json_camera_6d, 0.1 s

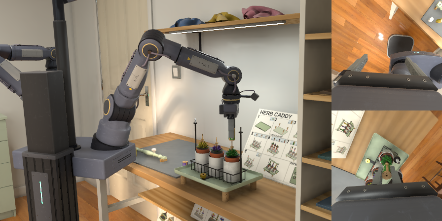R 253 88 1384, 4 98 17, -28 17 -94, 23. L -563 -64 1849, 4 99 17, 92 3 -39, 110. Base. Camera 564, -4 -99 -17
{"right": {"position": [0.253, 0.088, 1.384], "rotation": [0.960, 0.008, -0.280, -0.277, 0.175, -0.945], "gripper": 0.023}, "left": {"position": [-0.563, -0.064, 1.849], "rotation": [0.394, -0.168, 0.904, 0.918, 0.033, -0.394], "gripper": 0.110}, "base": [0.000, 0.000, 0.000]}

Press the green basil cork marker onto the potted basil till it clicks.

{"right": {"position": [0.253, 0.096, 1.385], "rotation": [0.960, 0.007, -0.280, -0.277, 0.174, -0.945], "gripper": 0.000}, "left": {"position": [-0.563, -0.064, 1.849], "rotation": [0.394, -0.168, 0.904, 0.918, 0.033, -0.394], "gripper": 0.110}, "base": [0.000, 0.000, 0.000]}
